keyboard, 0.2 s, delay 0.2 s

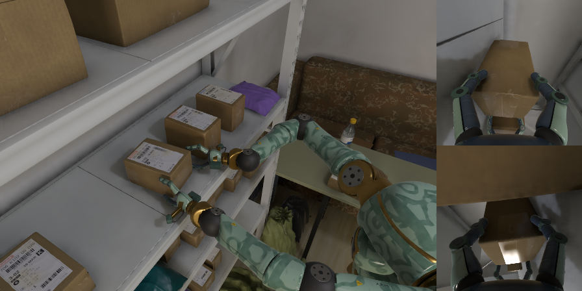R -83 593 644, -98 9 18, 8 100 -4, 52, tips 0 -32 96, 0 31 97. L -143 592 518, -77 5 64, -5 -100 2, 53, tips 0 32 96, 0 -31 97. Camera 640, 0 65 76, 100 0 0

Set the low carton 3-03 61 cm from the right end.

R> d22 r4 s7 z3 L> d25 r3 s28 z3
